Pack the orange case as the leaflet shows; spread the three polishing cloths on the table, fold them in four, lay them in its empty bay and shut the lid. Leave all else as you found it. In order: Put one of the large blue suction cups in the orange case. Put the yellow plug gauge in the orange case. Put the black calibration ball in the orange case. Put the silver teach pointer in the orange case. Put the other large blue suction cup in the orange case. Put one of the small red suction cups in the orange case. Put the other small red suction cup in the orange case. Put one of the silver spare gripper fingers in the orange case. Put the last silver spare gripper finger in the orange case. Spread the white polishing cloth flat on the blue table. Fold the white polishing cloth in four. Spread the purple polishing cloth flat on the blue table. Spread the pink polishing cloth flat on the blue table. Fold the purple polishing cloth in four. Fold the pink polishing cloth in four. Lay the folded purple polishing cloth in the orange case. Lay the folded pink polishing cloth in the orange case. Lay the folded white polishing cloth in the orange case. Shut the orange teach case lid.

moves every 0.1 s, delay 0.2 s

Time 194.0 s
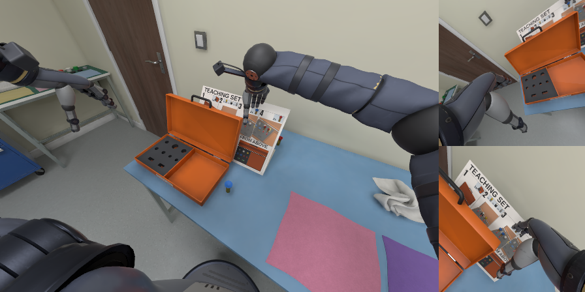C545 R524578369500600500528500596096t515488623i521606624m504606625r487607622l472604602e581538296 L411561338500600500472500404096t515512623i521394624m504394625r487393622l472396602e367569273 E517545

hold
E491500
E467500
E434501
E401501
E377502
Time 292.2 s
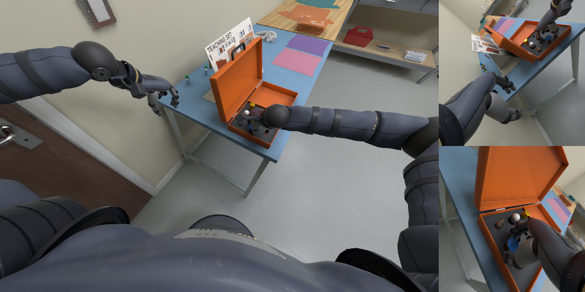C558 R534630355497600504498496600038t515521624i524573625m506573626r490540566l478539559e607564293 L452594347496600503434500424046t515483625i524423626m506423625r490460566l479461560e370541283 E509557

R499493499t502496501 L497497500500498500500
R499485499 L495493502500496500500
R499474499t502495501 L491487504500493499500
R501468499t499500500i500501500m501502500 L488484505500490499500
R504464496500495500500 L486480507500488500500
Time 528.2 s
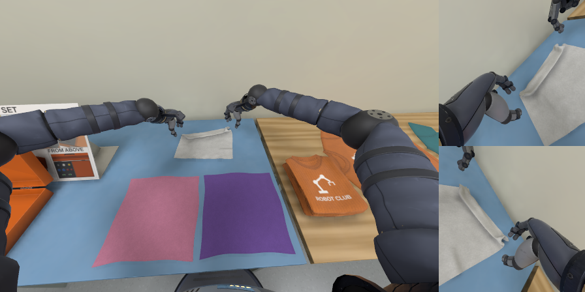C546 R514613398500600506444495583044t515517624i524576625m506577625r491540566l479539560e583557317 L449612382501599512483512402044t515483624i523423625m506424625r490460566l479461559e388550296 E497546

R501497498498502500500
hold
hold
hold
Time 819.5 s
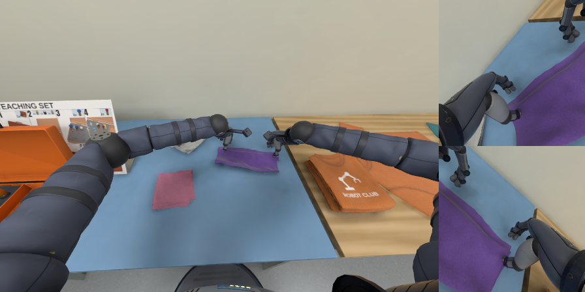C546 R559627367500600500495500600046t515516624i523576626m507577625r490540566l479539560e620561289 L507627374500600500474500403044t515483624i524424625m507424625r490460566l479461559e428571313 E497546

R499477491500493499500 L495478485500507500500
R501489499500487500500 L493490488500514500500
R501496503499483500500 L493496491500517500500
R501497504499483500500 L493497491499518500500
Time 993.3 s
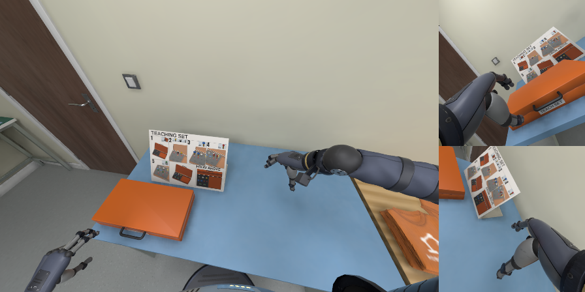C546 R554621327501600500447500585096t515488623i524606624m507607625r490540566l478539559e633560263 L390650275511576564488564425073t515497624i523409625m506409625r490460566l479461559e360555225 E497546

Lt500505499i500496499
hold
hold
hold
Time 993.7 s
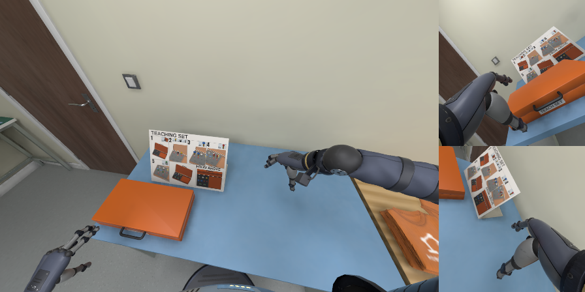C546 R554621327501600500447500585096t515488623i524606624m507607625r490540566l478539559e633560263 L390650275511577563488564424096t515512623i524394624m507394625r490460566l479461559e360554225 E497546

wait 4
L500501500
hold
hold
hold
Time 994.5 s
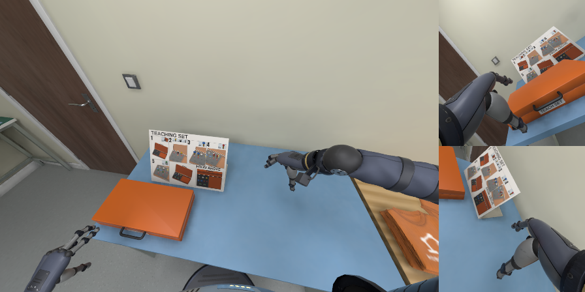C546 R554621327501600500447500585096t515488623i524606624m507607625r490540566l478539559e633560263 L390651275511577563488564424096t515512623i523397625m507394625r490460566l479461559e360555225 E497546

hold
hold
hold
hold
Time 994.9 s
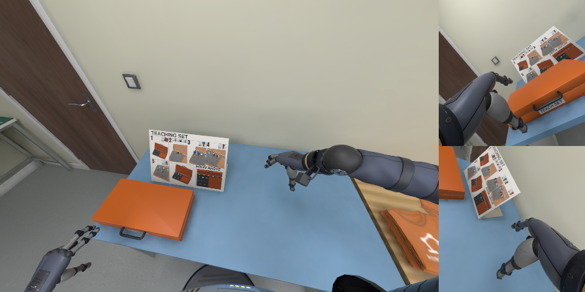C546 R554621327501600500447500585096t515488623i524606624m507607625r490540566l478539559e633560263 L390651275511577563488564424096t515512623i523397625m507394625r490460566l479461559e360555225 E497546

hold
hold
hold
hold
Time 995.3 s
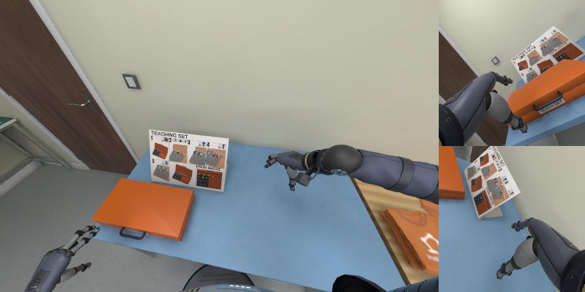C546 R554621327501600500447500585096t515488623i524606624m507607625r490540566l478539559e633560263 L390651275511577563488564424096t515512623i523397625m507394625r490460566l479461559e360555225 E497546

done
